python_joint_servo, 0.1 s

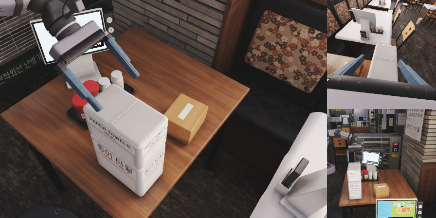R joints 58 7 99 126 -68 94, 118 -474 1103, -52 -58 -62, -74 67 -1, 128. Torso joints 716. Camera -358 -509 1611, 62 -11 -78, -12 -99 5
arm.servo_j([1.004, 0.129, 1.719, 2.193, -1.187, 1.640])
arm.gripper.move(0.128)
torso.move(0.716)

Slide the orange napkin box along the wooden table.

arm.servo_j([0.974, 0.218, 1.591, 2.149, -1.159, 1.599])
